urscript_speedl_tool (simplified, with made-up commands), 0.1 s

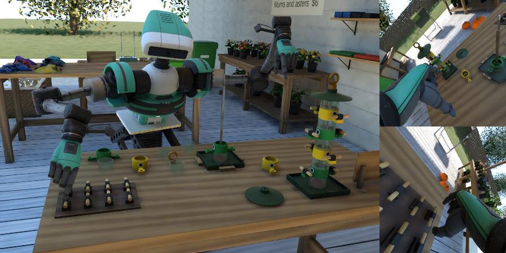R -338 477 860, -27 96 -9, 26 -1 -96, 46, tips 15 5 124, 15 88 125, 6 43 74, -10 40 66, -21 39 60. L 368 205 1342, 0 100 0, -7 0 100, 72, tips 15 12 123, 15 -106 124, 6 -43 74, -10 -40 66, -21 -39 60. Base. Camera 546, 1 31 95, 100 -3 0

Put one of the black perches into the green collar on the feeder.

right: speedl(in_tool([0.024, 0.002, 0.077, 0.00, 0.00, 0.00]), a=5)
right: rq_move(134)
right: set_thumb([0.000, 0.000, 0.000])
right: set_index([0.000, 0.000, 0.000])
right: set_middle([0.000, 0.000, 0.000])
right: set_ring([0.000, 0.000, 0.000])
right: set_little([0.000, 0.000, 0.000])
left: speedl(in_tool([0.000, 0.000, 0.000, 0.00, 0.00, 0.00]), a=5)
left: rq_move(65)
left: set_thumb([0.000, 0.000, 0.000])
left: set_index([0.000, 0.000, 0.000])
left: set_middle([0.000, 0.000, 0.000])
left: set_ring([0.000, 0.000, 0.000])
left: set_little([0.000, 0.000, 0.000])
set_base([0.000, 0.000, 0.00])
